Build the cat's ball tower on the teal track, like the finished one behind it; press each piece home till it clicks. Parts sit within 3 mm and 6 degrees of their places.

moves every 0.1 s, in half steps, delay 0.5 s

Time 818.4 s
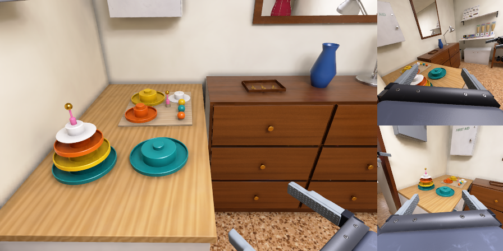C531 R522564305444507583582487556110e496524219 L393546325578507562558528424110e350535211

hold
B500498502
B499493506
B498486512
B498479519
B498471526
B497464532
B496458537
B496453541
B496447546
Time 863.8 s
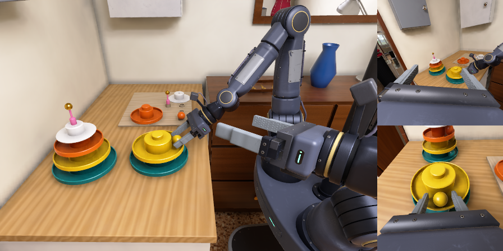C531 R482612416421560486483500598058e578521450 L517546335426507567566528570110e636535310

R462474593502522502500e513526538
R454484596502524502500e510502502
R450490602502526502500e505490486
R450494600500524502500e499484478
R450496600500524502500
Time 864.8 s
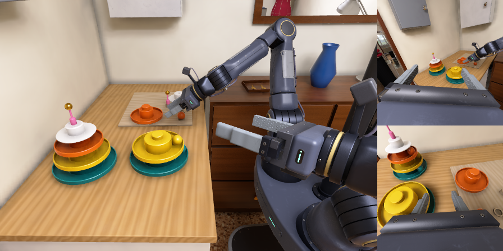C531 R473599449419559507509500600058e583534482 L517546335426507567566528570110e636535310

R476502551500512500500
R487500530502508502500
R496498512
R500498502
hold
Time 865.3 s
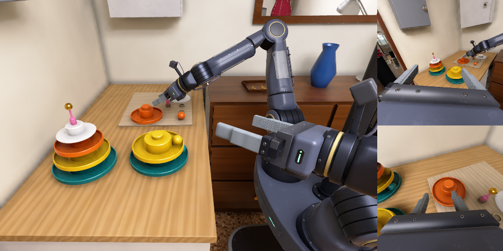C531 R460599475422557524529500596058e575537485 L517546335426507567566528570110e636535310

hold
hold
hold
hold
R502498498
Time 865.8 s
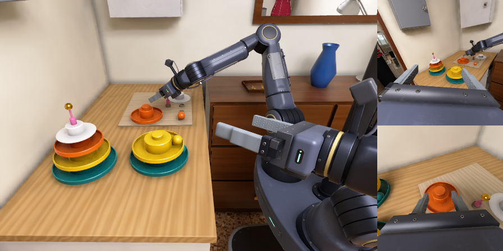C531 R457599482423557530535499594058e572540488 L517546335426507567566528569110e636535310

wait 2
R500500500500500500524
R494508502
R488520504
R478538507
R470552511
R464558513
R465554513
R467550513e459554528
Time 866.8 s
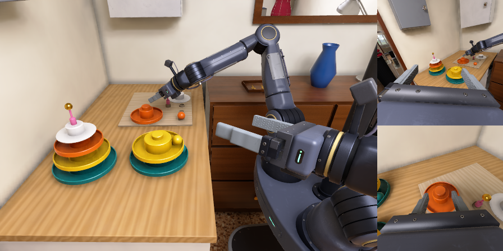C531 R456600482423557529535499594058e571541489 L517546335426507567566528569110e636535310

R470544511
R476534509
R484520505
R492510504
hold
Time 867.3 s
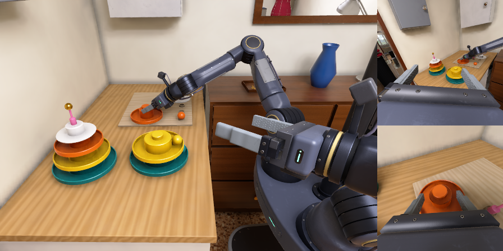C531 R447614486423557529535499594082e561552497 L517546335426507567566528569110e636535310

hold
hold
hold
R502498500498500500460
R502498500498500500460
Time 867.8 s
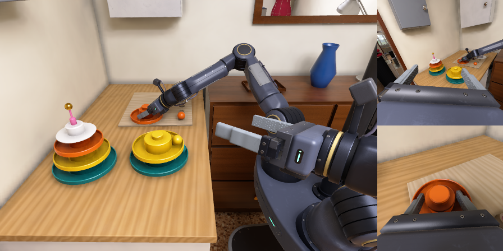C531 R442621487423557529535499594082e554560500 L517546335426507567566528569110e636535310

R502496500500500500460
R502498498502500500460
R502498498500500500460
R500498498500500500490
R500496500500500500490
R502486498500500500490
R504474496
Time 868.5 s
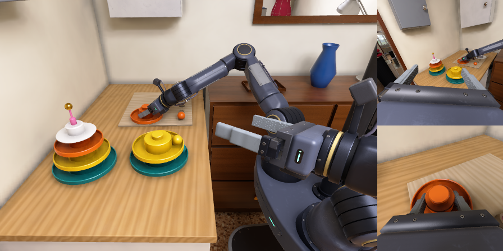C531 R442621488423557529535500594064e554560500 L517546335426507567566528569110e636535310

R507454482500498500500
R509436464500494500500
R518430439500488500500e525456477
R525436419500482500500
R529448409500480500500
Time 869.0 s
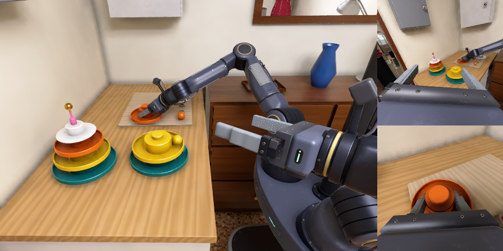C531 R442620487423557529535500594063e555560500 L516546335426507567566528569110e636535310

R530454401500480502500
R532462397500478500500e515472477
R532466395500478500500
R532468395500478500500
R532470395500478500500
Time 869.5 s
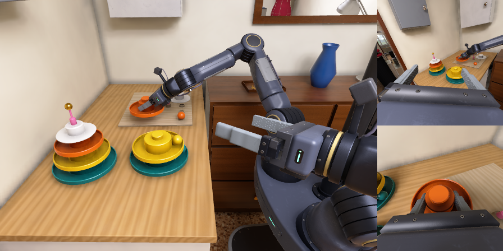C531 R446604473421557521526500597063e559550495 L517546335426507567566528569110e636535310

R534470395500478500500e501484482
R532472397500478500500e495490486
R532478401500478500500e486494487
R530486407500480500500e480498487
R527500419500484500500e474502491
